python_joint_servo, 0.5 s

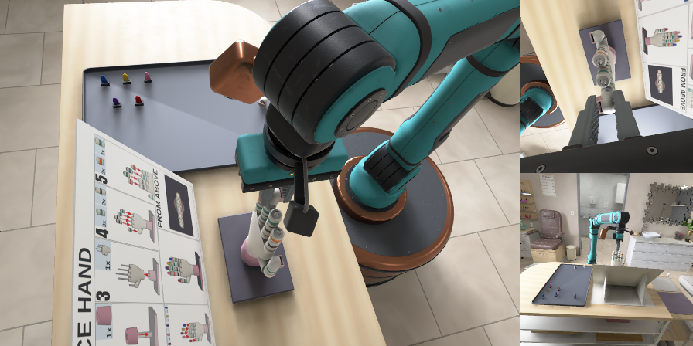R joints -22 0 81 0 99 114, 602 216 276, -1 0 -100, 100 -4 -1, 19. Camera 723 382 692, -23 -42 -88, -96 26 12
arm.servo_j([-0.379, 0.001, 1.419, 0.004, 1.725, 1.989])
arm.gripper.move(0.019)

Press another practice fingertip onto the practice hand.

arm.servo_j([-0.380, -0.010, 1.472, -0.003, 1.679, 1.981])
arm.gripper.move(0.010)
